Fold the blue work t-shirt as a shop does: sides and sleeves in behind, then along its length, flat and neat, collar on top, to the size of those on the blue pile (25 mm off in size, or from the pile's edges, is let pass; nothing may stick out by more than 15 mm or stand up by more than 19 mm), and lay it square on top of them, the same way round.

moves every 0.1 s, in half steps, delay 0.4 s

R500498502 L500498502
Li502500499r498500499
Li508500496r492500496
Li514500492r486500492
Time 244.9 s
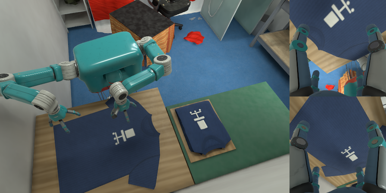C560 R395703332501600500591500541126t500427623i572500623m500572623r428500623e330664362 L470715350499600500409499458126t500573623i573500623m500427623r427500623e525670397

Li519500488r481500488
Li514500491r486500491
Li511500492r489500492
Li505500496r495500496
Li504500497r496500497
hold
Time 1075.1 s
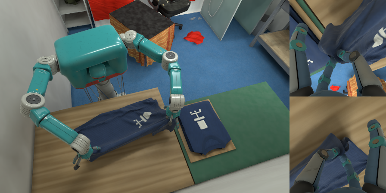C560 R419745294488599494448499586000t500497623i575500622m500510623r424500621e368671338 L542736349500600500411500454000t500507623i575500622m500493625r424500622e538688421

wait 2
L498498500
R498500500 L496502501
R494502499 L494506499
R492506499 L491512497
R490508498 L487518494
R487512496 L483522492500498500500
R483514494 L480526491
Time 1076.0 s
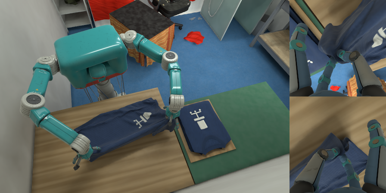C560 R418746294488599494448499586000t500497623i575500622m500510623r424500621e368672338 L542737349500600500411500454000t500507623i575500622m500493625r424500622e538688421

R481516495 L478530489
R481516495 L476530489498498498500
R483518494 L474530490
R483518494 L474530490500498500500
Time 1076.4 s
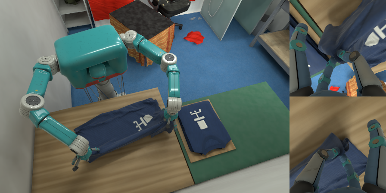C560 R416749293488599494448499586000t500497623i575500622m500510623r424500621e366673337 L539742347500600500412500453000t500507623i575500622m500493625r424500622e537690419

R481518495 L474532488500498500500
R481518493498498502500 L474530488
R483518494 L472528488500498500500
R483518494 L472526488500496500500
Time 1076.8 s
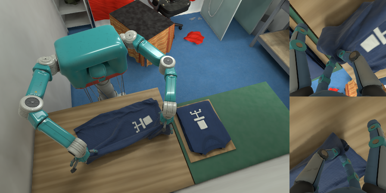C560 R412753292488599494448499586000t500497623i575500622m500510623r424500621e364675336 L534749344500600500412500452000t500507623i575500622m500493625r424500622e535694417

R481518495 L470528488
R483518494500502502500 L470528488498498500500
R483518494 L472526486498496500500
R483518494500500502500 L472526486
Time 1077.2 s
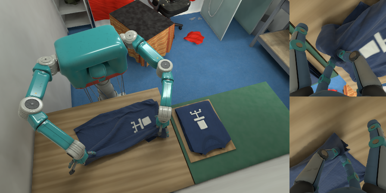C560 R409758290487599493447499585000t500497623i575500622m500510623r424500621e362677336 L528757341500600500413500451000t500507623i575500622m500493625r424500622e531698414

R481518493 L468524487500498500500
R483518494498500502500t500530472 L468524487500496500500
R483518496 L470524486
R485516496500500502500 L472520488500498500500
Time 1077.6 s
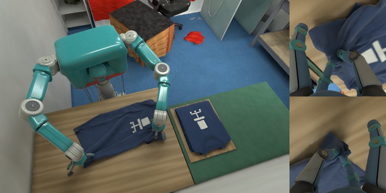C560 R405763288486599493448498586000t500497623i575500622m500510623r424500621e361680335 L522763338500600500414500448000t500507623i575500622m500493625r424500622e526701410

R487512494 L476516489
R491510497 L480512491498498500500
R492508499 L485508494
R494502499 L490504498
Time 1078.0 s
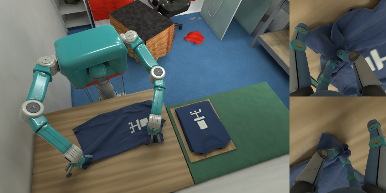C560 R401767287484599493448498585000t500497623i575500622m500510623r424500621e360683335 L515769335500600500415500447000t500507623i575500622m500493625r424500622e520704407

R496500499 L494502499
hold
hold
hold
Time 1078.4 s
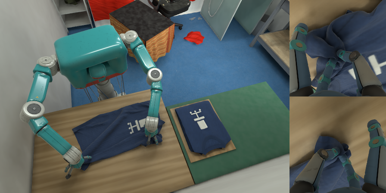C560 R399770286484599493448497585000t500497623i575500622m500510623r424500621e360685335 L511773333500600500416500446000t500507623i575500622m500493625r424500622e515706404

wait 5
L498496500
L500496498
L499494496498500498500
L503492493493498497500
L506490489491498497500
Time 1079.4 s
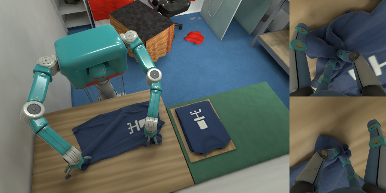C560 R399770286484599493448498585000t500497623i575500622m500510623r424500621e360686335 L511773332500600500416500446000t500507623i575500622m500493625r424500622e514707404

L506488485490500498500
L507486479487500496500
L509488478487500496500
L509490478487500496500
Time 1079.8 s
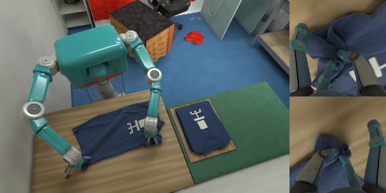C560 R399770286484599493448498585000t500497623i575500622m500510623r424500621e360686335 L511772331501600497417499445000t500507623i575500622m500493625r424500622e514706404

L509492478485500496500
L509494476485500496500
L511498478487500494500
L509498476485500494500
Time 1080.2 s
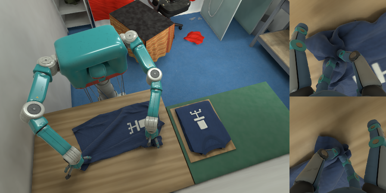C560 R399770286484599493448498585000t500497623i575500622m500510623r424500622e360686335 L513770326504599488416497445000t500507623i575500622m500493625r424500622e515705404

L507500477485500496500
L509502478485500496500
L509502478485500496500
L509504480487500496500
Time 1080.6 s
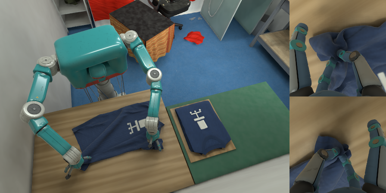C560 R399770286484599493448498585000t500497623i575500622m500510623r424500622e360686335 L516770320508597477416494446000t500507623i575500622m500493625r424500622e514705404

L508504483489500496500
L506502487491500497500
L505502491494500499500
L501500496496500499500
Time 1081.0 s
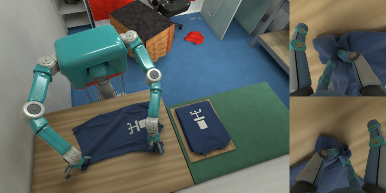C560 R399770286484598493448498585000t500497623i575500622m500510623r424500622e360686335 L518771315511594467416491446000t500507623i575500622m500493625r424500622e514707404

L500498498
hold
hold
hold
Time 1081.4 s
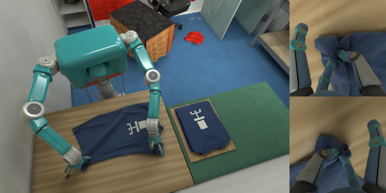C560 R399770286484598493448498585000t500497623i575500622m500510623r424500622e360686335 L519772312512592462416489447000t500507623i575500622m500493625r424500622e512708403

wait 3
L502494502t500469474i501500499m500541455r499500500
L504492501498502502500t500485487i508500496m500525476r492500496
L505486503t500510498i514500492m500497494r488500493
L505484505500502500500t500523500i516500490m500478498r483500489
L505480503502502500500t500526502m500474500r486500490
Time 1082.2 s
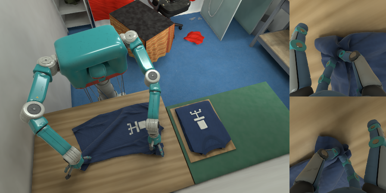C560 R399770286484598493448498585000t500497623i575500622m500510623r424500622e360686335 L519772311513591462416490447000t500507623i575500622m500493625r424500622e512708403

L505478503t500518501i508500494
L505478503502502500500t500505500i505500496m500490501
L505478503504502499500i504500497r498500498
L503478504i503500498m500501500
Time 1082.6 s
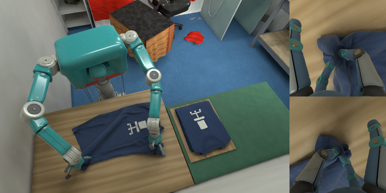C560 R399770286484598493448498585000t500497623i575500622m500510623r424500622e360686335 L520770312512591461415489448011t500515622i587500616m500490620r413500616e514707404

L501478504502502500500m500501500
L500482502
L500486502r498500498
hold
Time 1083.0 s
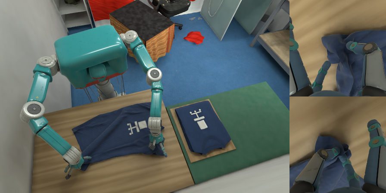C560 R399770286484598493448498585000t500497623i575500622m500510623r424500622e360686335 L522766312511592463415490449048t500531623i595500610m500469623r404500609e514705403

hold
hold
L500496502502502500500
L501494504502504498500
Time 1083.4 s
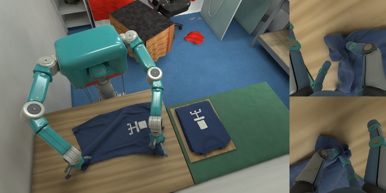C560 R399770286484598493448498585000t500497623i575500622m500510623r424500622e360686335 L522763312511593464414490450047t500530623i597500608m500470623r405500610e515703404

L499492506502506498500
L501490508502510498500
L501486510503514495500
L502484512505518495500
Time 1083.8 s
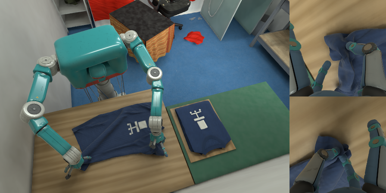C560 R399770286484598493448498585000t500497623i575500622m500510623r424500622e360686335 L522763313511593464414491450047t500530623i596500608m500470623r406500610e515703403

L502482516507520495500
L503480518507524493500
L503478520507528491500
L503478520509530491500
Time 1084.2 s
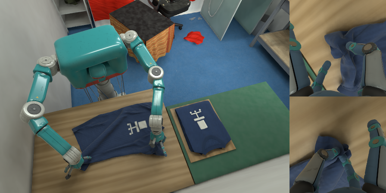C560 R399770286484598493448498585000t500497623i575500622m500510623r424500622e360686335 L522761314510593466409494458047t500530623i596500608m500470623r406500610e517702404

L503480520511530490500
L503482520509532491500
L505488519509532493500
L505492519509532493500
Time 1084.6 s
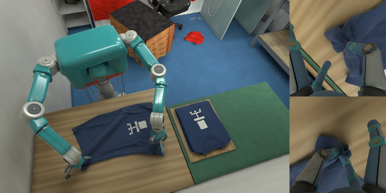C560 R399770286484598493448498585000t500497623i575500622m500510623r424500622e360686335 L523757318509595469403502476047t500530623i596500608m500470623r406500610e521699406

L503496520507532493500
L503498520507534493500
L505498519507534493500
L503498520505532495500
